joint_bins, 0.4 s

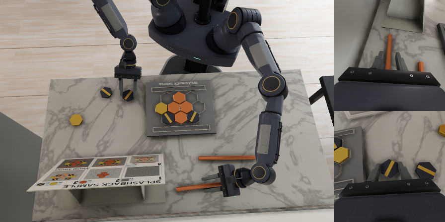R joints 38 43 42 128 32 -33 101, 500 -151 33, 69 25 -68, 34 -94 0, 49. L joints 32 74 44 26 -9 70 96, 732 309 54, 40 -67 -62, -86 -52 0, 33. Torso joints 537. Base. Camera 897 208 1091, -34 -15 -93, -41 91 1

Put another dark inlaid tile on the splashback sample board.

97 98 131 134 170 138 123 89 128 128 128 127 128 128 128 78 128 128 128 128
